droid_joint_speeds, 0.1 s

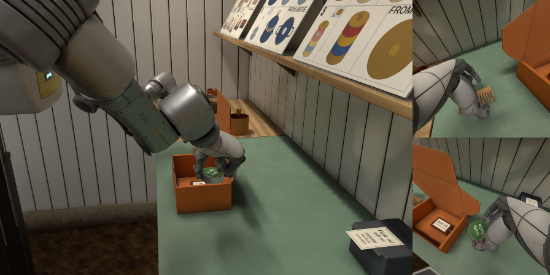R joints 70 83 -109 131 19 -23 110, 502 -225 950, -17 43 -89, 98 14 -12, 32, tips 13 16 134, 17 79 135, 7 49 67, -11 47 60. L joints 4 42 -28 127 25 -65 53, 521 223 865, 0 -35 -94, -100 1 0, 42, tips 13 -11 130, 16 -91 132, 7 -47 80, -11 -43 71. Torso joints 782. Base. Camera 370 -945 1304, 15 93 -35, 99 -16 -1

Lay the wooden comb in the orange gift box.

[-0.31, -0.44, 0.34, 0.37, -0.39, -0.95, 0.52, 0.84, 0.000, 0.000, 0.000, 0.000, 0.000, 0.000, 0.000, 0.000, 0.000, 0.000, 0.000, 0.000, 0.06, 0.12, 0.07, -0.23, 0.23, 0.18, -0.16, 0.60, 0.000, 0.000, 0.000, 0.000, 0.000, 0.000, 0.000, 0.000, 0.000, 0.000, 0.000, 0.000, 0.000, 0.000, 0.000, 0.00]
